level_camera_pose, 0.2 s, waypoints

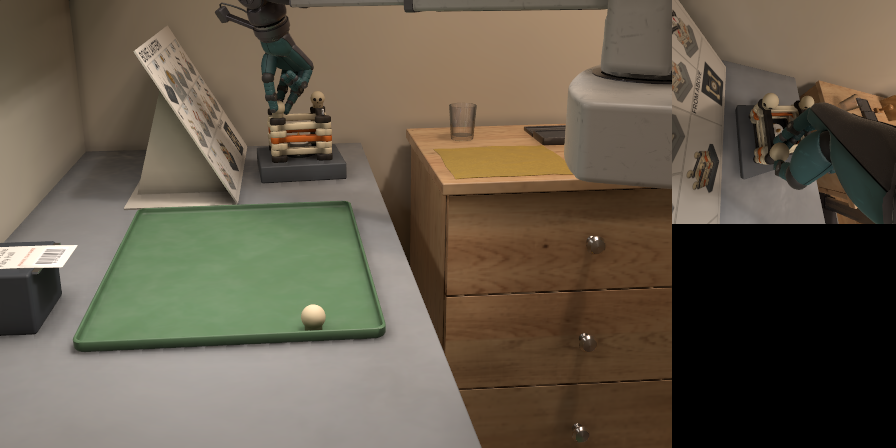R -113 294 1587, -14 97 -18, 56 23 80, 17, tips 10 32 121, 26 63 123, 8 65 123, -8 29 64, -17 31 57. Base. Camera 431, -1 31 95, 100 2 0
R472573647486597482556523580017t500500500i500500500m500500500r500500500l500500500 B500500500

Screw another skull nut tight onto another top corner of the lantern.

R472573647477597495595523522000t517530485i495481494m497483493r500500499l500500501
